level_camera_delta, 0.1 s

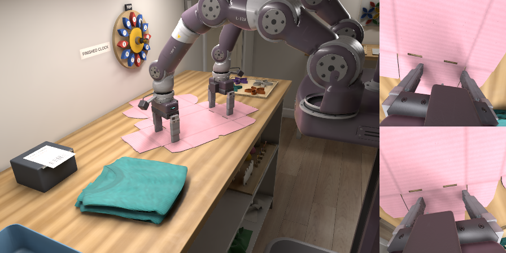R 109 477 1153, -1 100 0, -62 0 79, 94. L -96 477 945, 0 100 0, 61 0 -80, 94. Base. Camera 492, -1 43 90, 100 3 0

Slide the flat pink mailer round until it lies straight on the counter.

R500503504501487499501 L529504481500486499501 B500500500
